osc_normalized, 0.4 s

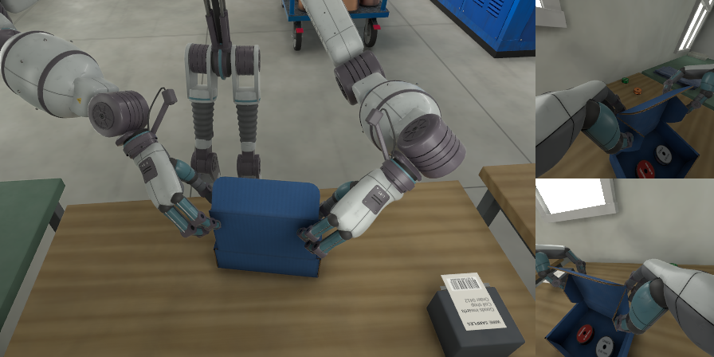R 726 136 990, -12 62 -78, 99 16 -2, 45, tips 20 25 154, 30 94 154, 6 87 155. L 745 339 989, -22 -58 -78, -94 33 1, 28, tips 21 -34 152, 30 -83 154, 6 -82 153. Base. Camera 1181 303 1542, -71 -8 -70, -10 99 -1

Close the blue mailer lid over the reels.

[0.032, 0.053, -0.001, 0.044, 0.003, -0.066, 0.91, 0.005, 0.061, -0.017, -0.003, -0.048, -0.011, -0.001, -0.028, -0.005, 0.020, -0.059, -0.007, -0.042, 0.016, 0.067, 1.00, -0.003, -0.037, -0.008, -0.001, 0.040, -0.006, 0.000, 0.034, -0.002, 0.000, 0.000, 0.000]
